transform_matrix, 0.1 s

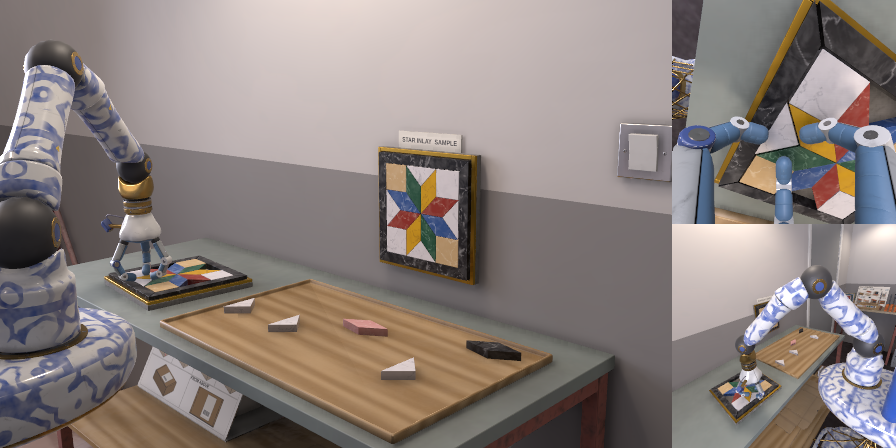R 422 318 33, 1 0 -100, 99 -11 1, 36, tips 0 -26 132, 23 13 133, -22 13 133. Base. Camera -325 -1110 491, 67 71 -22, 73 -69 -2
matrix: 0.107 0.994 0.006 0.422 0.994 -0.107 -0.004 0.318 -0.004 0.007 -1.000 0.033; gripper: 0.036; thumb: 0.000 -0.026 0.132; index: 0.023 0.013 0.133; middle: -0.022 0.013 0.133
base: 0.000 0.000 0.000

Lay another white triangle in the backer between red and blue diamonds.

matrix: 0.107 0.994 0.006 0.422 0.994 -0.107 -0.005 0.318 -0.004 0.007 -1.000 0.046; gripper: 0.037; middle: -0.023 0.012 0.133
